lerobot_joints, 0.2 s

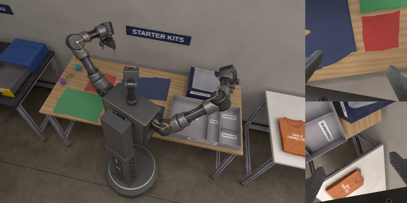R joints 137 37 -135 73 -66 14 -164, 674 -479 440, 50 -18 -85, 85 32 43, 110. L joints 4 147 13 110 -78 58 122, 335 447 510, 0 0 -100, 0 100 0, 110. Torso joints 752. Base. Camera -577 -536 1681, 50 30 -81, 57 -82 5
{"right_j1.pos": 137.3, "right_j2.pos": 37.4, "right_j3.pos": -135.2, "right_j4.pos": 73.2, "right_j5.pos": -66.2, "right_j6.pos": 13.8, "right_j7.pos": -164.3, "right_grip.pos": 100, "left_j1.pos": 4.2, "left_j2.pos": 146.5, "left_j3.pos": 13.0, "left_j4.pos": 110.4, "left_j5.pos": -78.3, "left_j6.pos": 58.0, "left_j7.pos": 121.7, "left_grip.pos": 100, "t1.pos": 751.9, "forward.pos": 0.0, "left.pos": 0.0, "turn_left.pos": 0.0}

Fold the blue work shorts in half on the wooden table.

{"right_j1.pos": 137.4, "right_j2.pos": 37.4, "right_j3.pos": -135.2, "right_j4.pos": 73.4, "right_j5.pos": -66.2, "right_j6.pos": 13.6, "right_j7.pos": -164.2, "right_grip.pos": 100, "left_j1.pos": 4.2, "left_j2.pos": 146.5, "left_j3.pos": 13.0, "left_j4.pos": 110.5, "left_j5.pos": -78.3, "left_j6.pos": 58.0, "left_j7.pos": 121.7, "left_grip.pos": 100, "t1.pos": 751.9, "forward.pos": 5.8, "left.pos": 0.3, "turn_left.pos": 7.2}
